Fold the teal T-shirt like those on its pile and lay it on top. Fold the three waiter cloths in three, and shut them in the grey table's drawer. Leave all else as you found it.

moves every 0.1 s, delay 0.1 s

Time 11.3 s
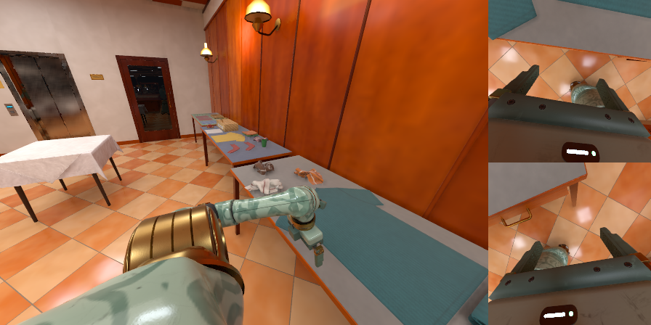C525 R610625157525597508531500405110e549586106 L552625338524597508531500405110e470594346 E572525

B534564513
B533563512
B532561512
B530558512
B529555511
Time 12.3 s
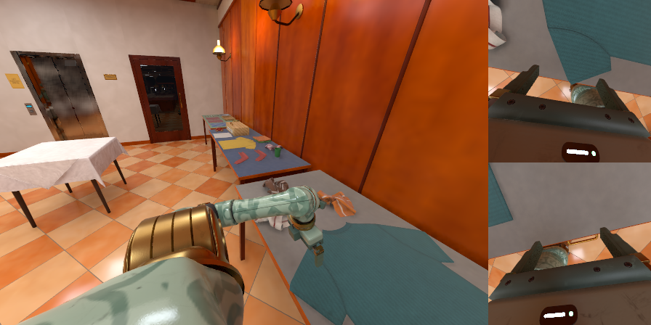C525 R610624157525597508531500405110e548586104 L552625338524597508531500405110e470594343 E572525

B518534506
B516529506
B513525505
B511520504
B508515503
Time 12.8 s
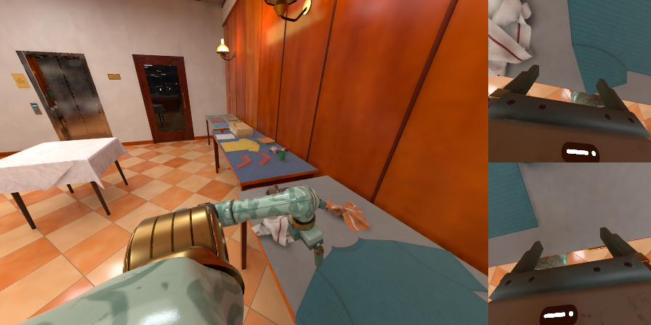C525 R610625157525597508531500405110e547586103 L552625338524597508531500405110e470594342 E572525

B505510502
B502505501
hold
hold
hold
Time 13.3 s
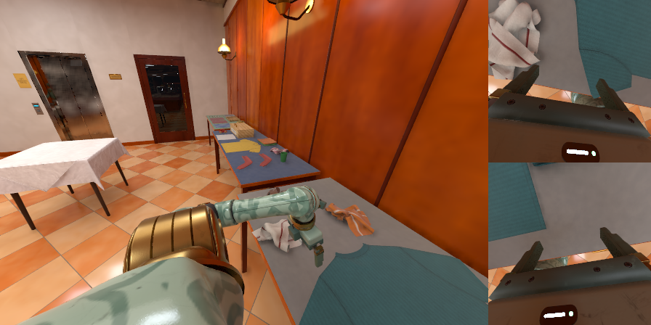C525 R610625157525597508531500405110e547586102 L552625338524597508531500405110e470594342 E572525

hold
hold
E490503
E468509
E436518
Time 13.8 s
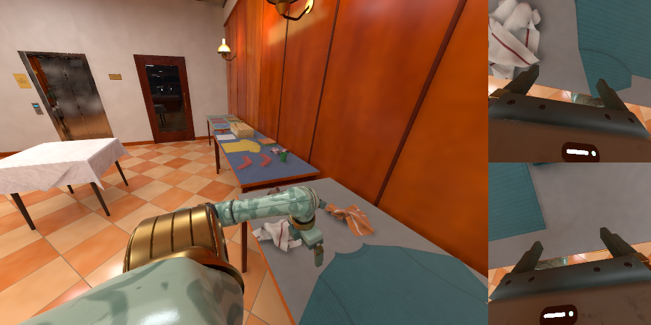C525 R611624159525597508532500405110e549586103 L550624339524597508532500405110e468594341 E571525

E402527
E374535
E354541
E345543
E348542
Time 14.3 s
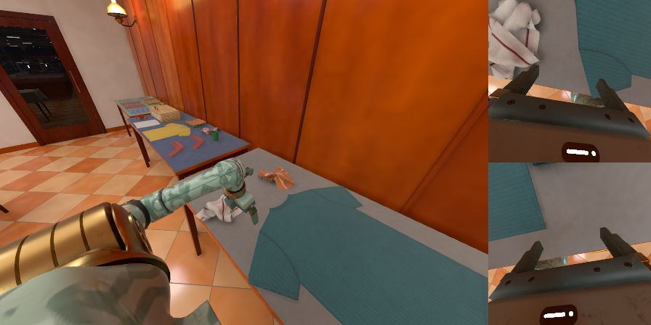C534 R627620229517597520578500437110e605582148 L479620348516597520578500437110e409590307 E539534

E362538
E387532
E420523
hold
hold
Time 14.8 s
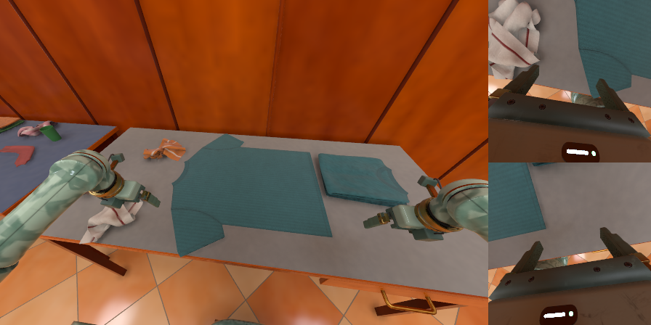C544 R599615305501597526600500495110e628577226 L409615314501597526600500495110e377585238 E503544

hold
hold
hold
hold
hold
R494501502502500500494 L506501497502500500494
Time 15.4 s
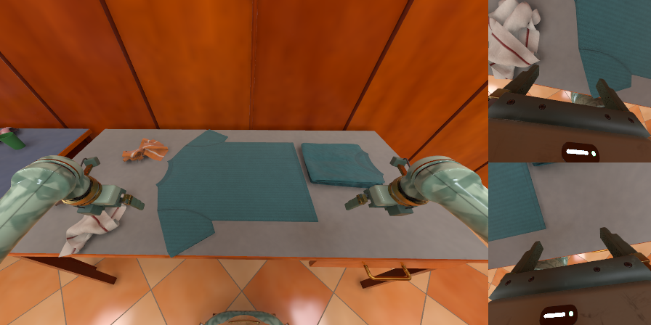C545 R595615309500597526600500499110e628577232 L405615310500597526600500500110e376585233 E500545

R488503504503500500486 L513502494503500500486
R484505505505500500500 L518504491504500500500
R482506506505500500490 L520505490505500500491
R480509506506500500500 L522508489506500500500e513518486
R479510507507500500490 L524509489507501500490e517521484
